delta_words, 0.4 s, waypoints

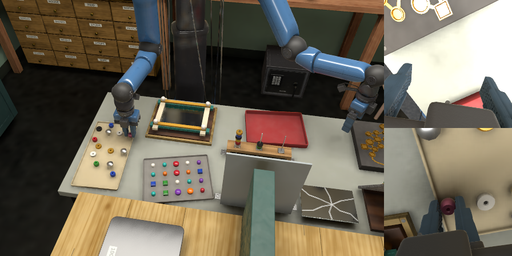R -254 1052 950, 0 100 0, -99 0 16, 21. L 627 941 911, 0 100 0, -71 0 -71, 94. Base. Camera 1078, 0 73 68, 100 0 0

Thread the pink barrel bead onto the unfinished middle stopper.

R up 25 tipaway 0 close 8 L up 1 tipaway 0 B500500500
